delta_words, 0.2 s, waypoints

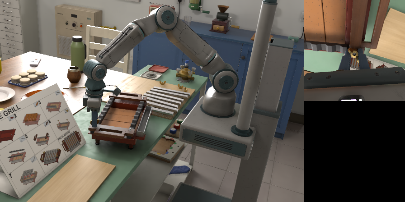R -181 673 1191, 0 100 0, 4 0 -100, 17. Base. Camera 802, 3 43 90, 100 -7 0

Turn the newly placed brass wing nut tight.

R near 1 cw 1 open 15 B500500500
